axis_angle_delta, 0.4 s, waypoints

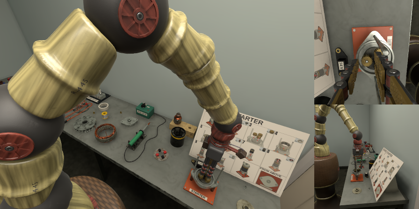R 460 -307 115, 0 0 -100, -100 -3 0, 31. Base. Camera 40 -297 710, 69 41 -60, 52 -85 2

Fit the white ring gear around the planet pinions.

position: 0.2 0.7 10.1; rotation: -0.35 -0.84 0.42 1.7
base: 0.0 0.0 0.0
